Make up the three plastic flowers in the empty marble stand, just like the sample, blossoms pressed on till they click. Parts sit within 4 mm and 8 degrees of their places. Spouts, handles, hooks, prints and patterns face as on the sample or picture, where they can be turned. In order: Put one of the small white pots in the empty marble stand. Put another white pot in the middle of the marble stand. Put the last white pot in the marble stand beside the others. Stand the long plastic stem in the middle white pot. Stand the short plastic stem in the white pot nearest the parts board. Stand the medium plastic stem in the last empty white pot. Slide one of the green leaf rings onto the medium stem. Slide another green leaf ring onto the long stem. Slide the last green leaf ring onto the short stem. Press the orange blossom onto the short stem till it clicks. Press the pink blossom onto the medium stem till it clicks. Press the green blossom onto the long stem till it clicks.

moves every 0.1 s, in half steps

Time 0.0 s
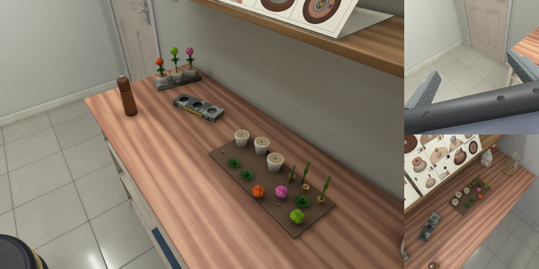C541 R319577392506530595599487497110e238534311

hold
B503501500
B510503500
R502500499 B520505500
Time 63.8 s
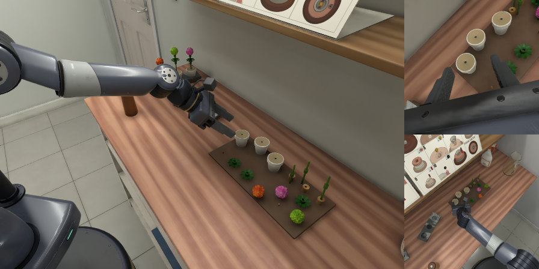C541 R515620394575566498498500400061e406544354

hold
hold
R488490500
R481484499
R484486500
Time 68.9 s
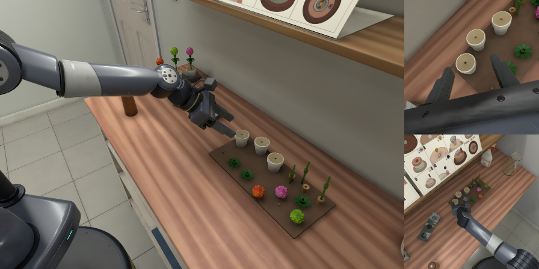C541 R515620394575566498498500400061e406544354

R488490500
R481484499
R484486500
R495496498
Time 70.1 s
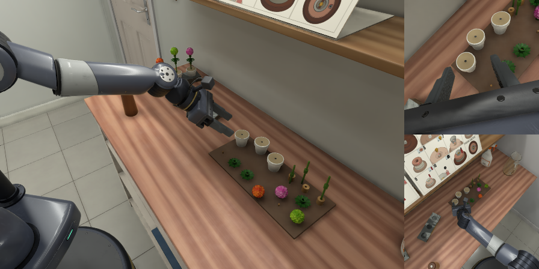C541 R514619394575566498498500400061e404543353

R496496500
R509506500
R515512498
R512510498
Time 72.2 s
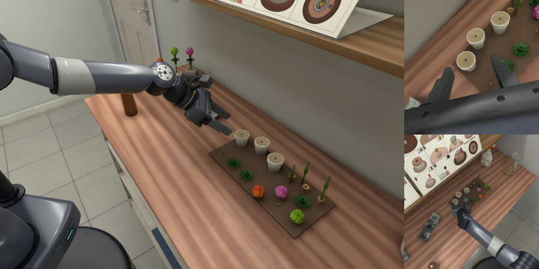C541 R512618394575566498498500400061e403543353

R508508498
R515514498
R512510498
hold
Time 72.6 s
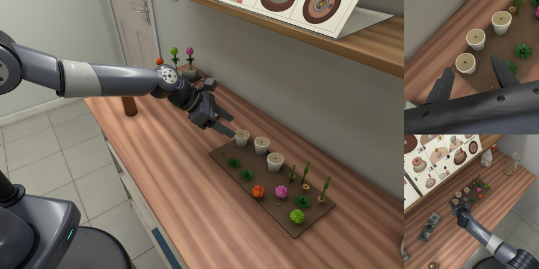C541 R515620394575566498498500400061e406544354

hold
hold
R488490500
R482482501
R486486499
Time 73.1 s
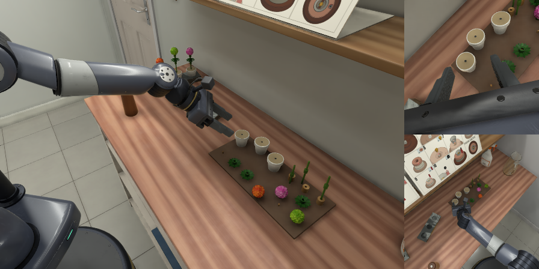C541 R513618394575566498498500400061e404543353

R495496498
R508506498
R516512500
R511510499
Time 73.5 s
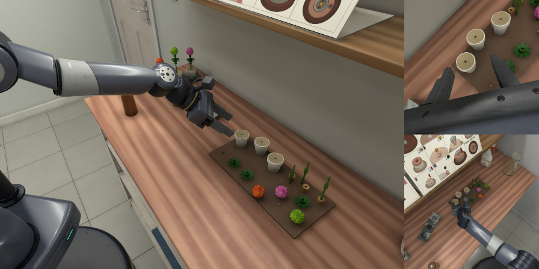C541 R514619394575566498498500400061e405544353

R503502498
hold
hold
R488490500
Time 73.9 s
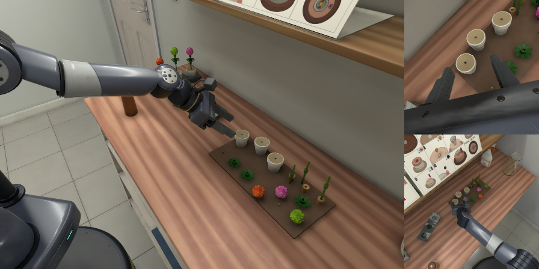C541 R515620394575566498498500400061e406544354

R481484499
R486486499
hold
R506506499
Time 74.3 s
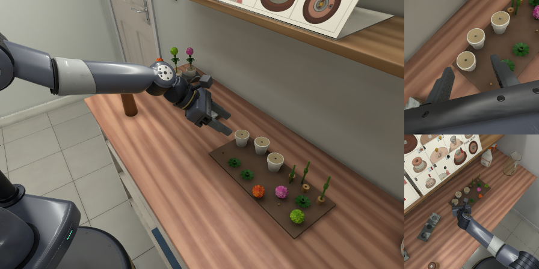C541 R513618394575566498498500400061e403543353

R515512498
R512510498
R503502498
hold
hold
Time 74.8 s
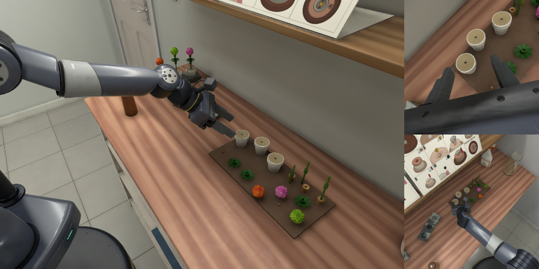C541 R515620394575566498498500400061e406544354

R490490499
R481484499
R484486500
R496496500
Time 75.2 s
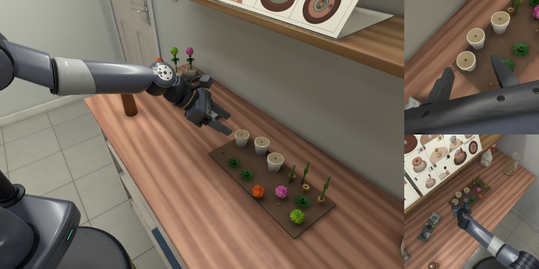C541 R513618394575566498498500400061e403543353

R508506498
R517512497
R512510498
hold
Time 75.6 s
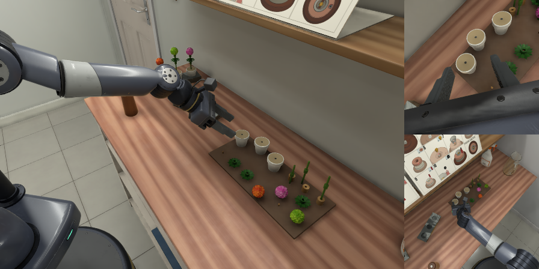C541 R515620394575566498498500400061e406544354

hold
R490490499
R481484499
R484486500
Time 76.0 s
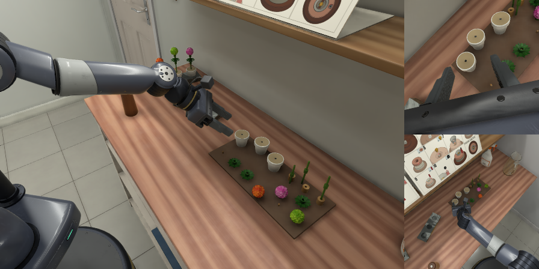C541 R513618394575566498498500400061e404543353

R495496498
R508506498
R515512498
R512510498
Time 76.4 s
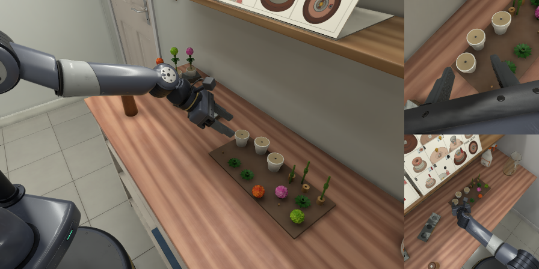C541 R515620394575566498498500400061e405544353

hold
R499498498
hold
R497498499
R488490500
R481484499
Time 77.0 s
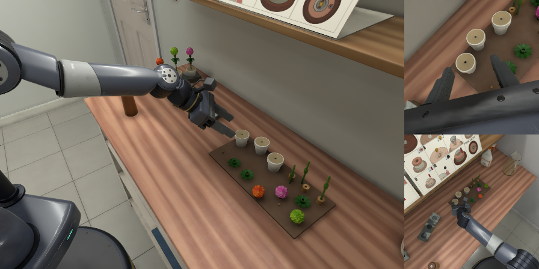C541 R514619394575566498498500400061e405544353

R486486499
hold
R508506498
R515514498
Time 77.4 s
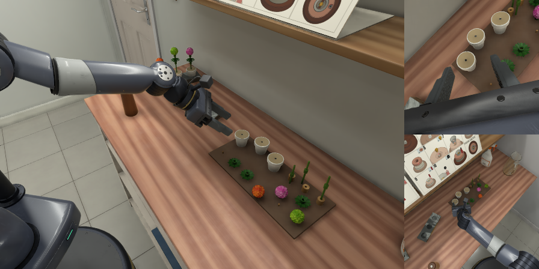C541 R513618394575566498498500400061e404543353

R512510498
R503502498
hold
hold
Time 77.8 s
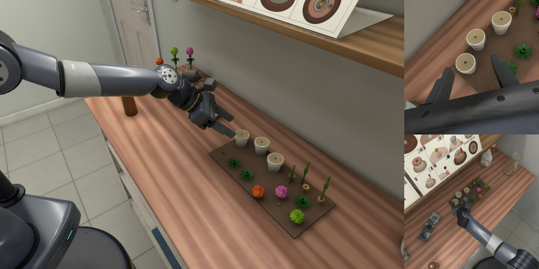C541 R515620394575566498498500400061e406544354

R488490500
R481482499
R486484499
R496496500
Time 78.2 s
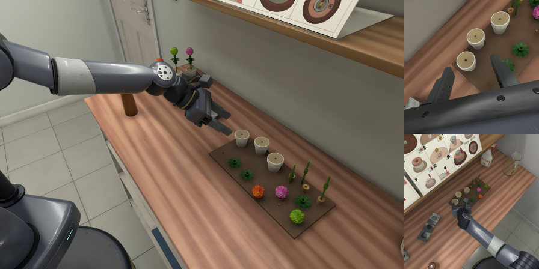C541 R512618394575566498498500400061e403543353

R509508500
R515512498
R511510496
R503502498
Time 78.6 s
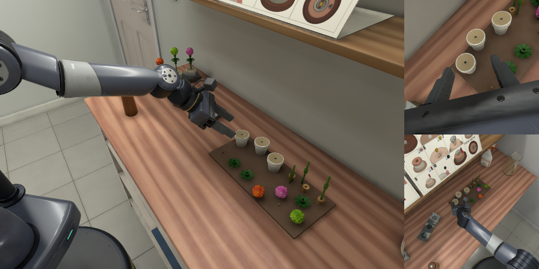C541 R515620394575566498498500400061e406544354

hold
hold
R488490500
R481482499
R486486499
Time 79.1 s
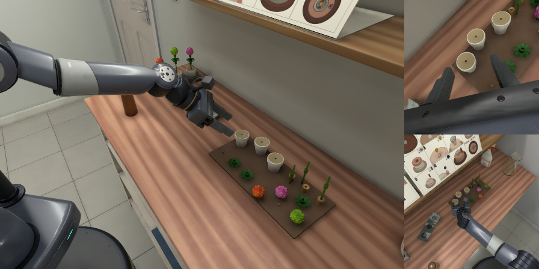C541 R513618394575566498498500400061e404543353

hold
R508506498
R515512498
R512510498
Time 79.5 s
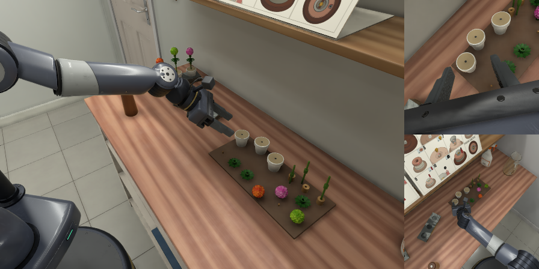C541 R514619394575566498498500400061e405544353

hold
hold
hold
R488490500
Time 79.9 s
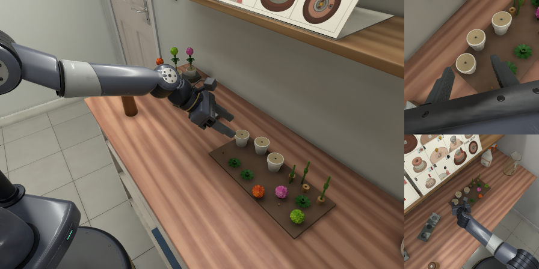C541 R515620394575566498498500400061e406544354

R481484499
R484486500
R495498498
R508508498
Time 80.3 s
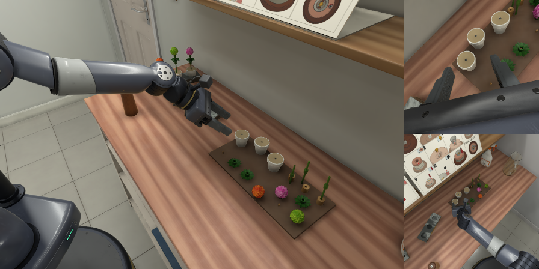C541 R513618394575566498498500400061e403543353

R517512497
R512508498
hold
hold
hold
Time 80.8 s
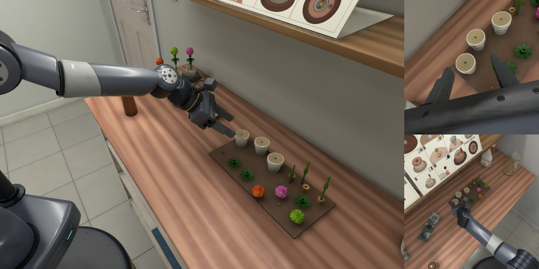C541 R515620394575566498498500400061e406544354

R488490500
R481484499
R486486499
R496496500
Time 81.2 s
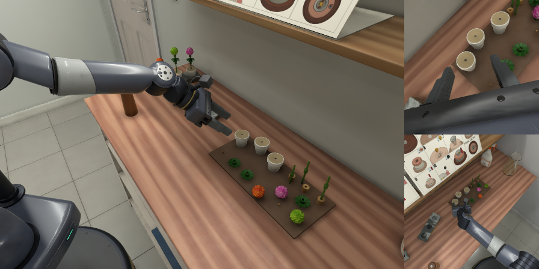C541 R513618394575566498498500400061e403543353

R509506500
R515514498
R510510497
R503502498
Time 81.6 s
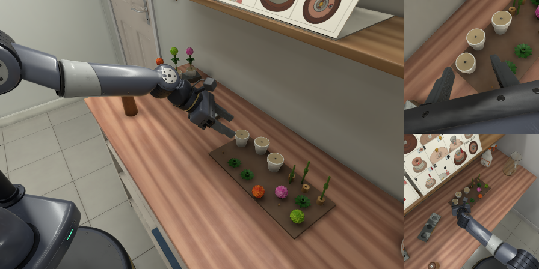C541 R515620394575566498498500400061e406544354

hold
hold
R488490500
R481484499
R486486499
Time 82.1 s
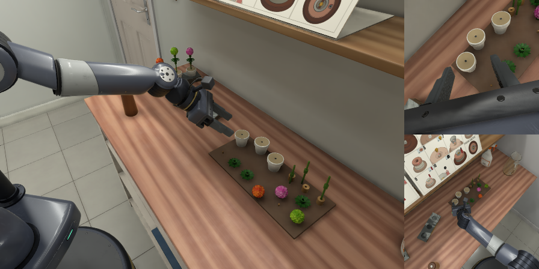C541 R513618394575566498498500400061e404543353

hold
R508506498
R515512498
R512510498
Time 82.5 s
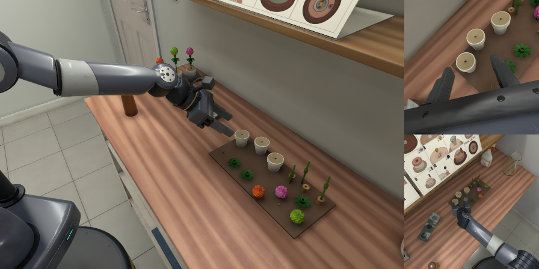C541 R514619394575566498498500400061e405544353

hold
hold
hold
R488490500
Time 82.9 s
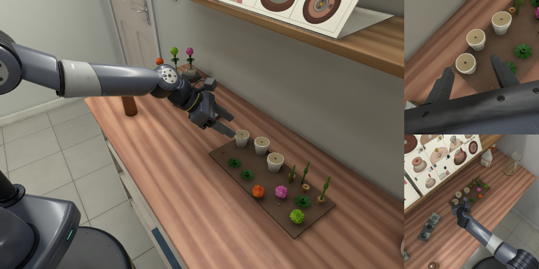C541 R515620394575566498498500400061e406544354

R481484499
R486486499
hold
R508506498
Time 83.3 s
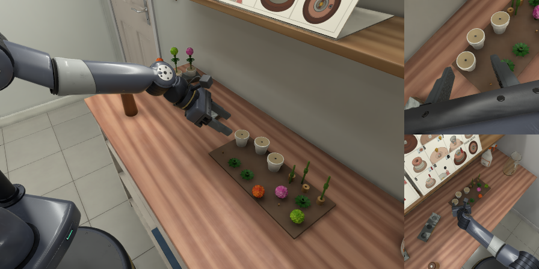C541 R513618394575566498498500400061e403543353

R515514498
R512512498
hold
hold
hold
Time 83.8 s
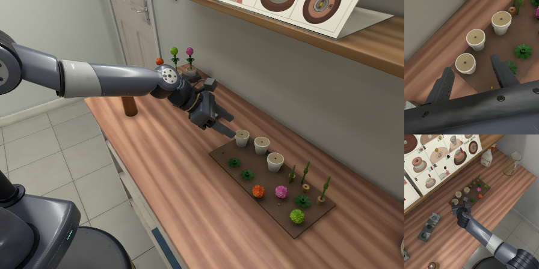C541 R515620394575566498498500400061e406544354

R488490500
R481482499
R484484500
R496496500
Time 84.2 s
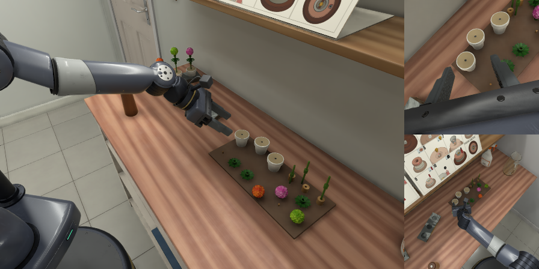C541 R512617394575566498498500400061e403542353

R509508500499500498500
R517512497
R512510498
hold
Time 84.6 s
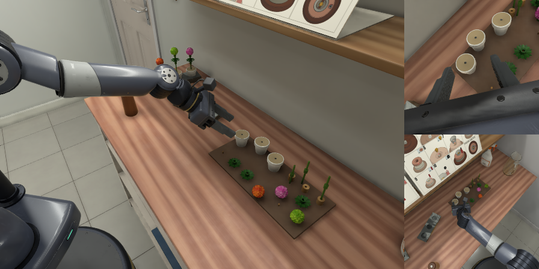C541 R515620394576565498498499400061e406544354

hold
R488490500
R481482499
R484484500
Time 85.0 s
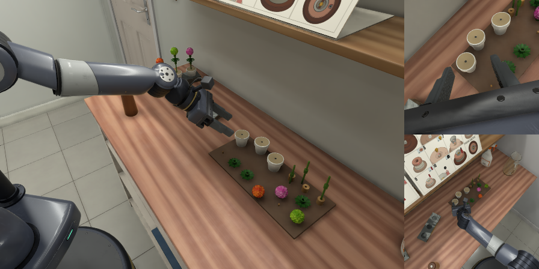C541 R513618394576565498498500400061e404543353

R495496498501500502500
R508508498
R517514497
R512510498
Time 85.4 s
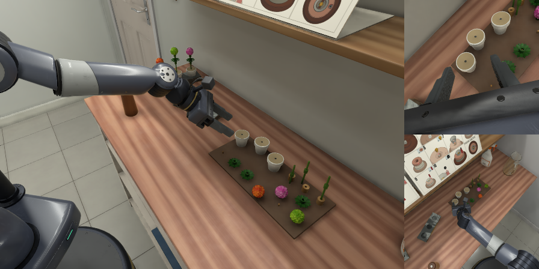C541 R514619394575566498498500400061e405544353

hold
hold
hold
R488490500
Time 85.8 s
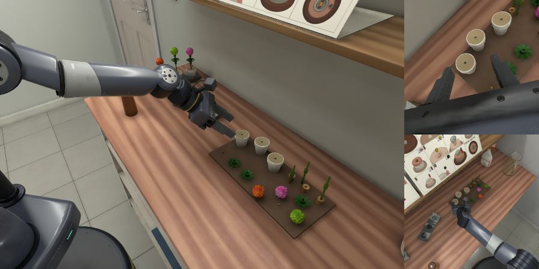C541 R515620394575566498498500400061e406544354

R481484499
R486486499
R496496500
R507506501
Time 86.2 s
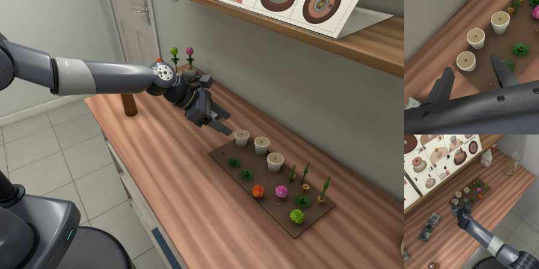C541 R513618394575566498498500400061e403543353

R515512498
R512510498
hold
R499498498
hold
R496496497
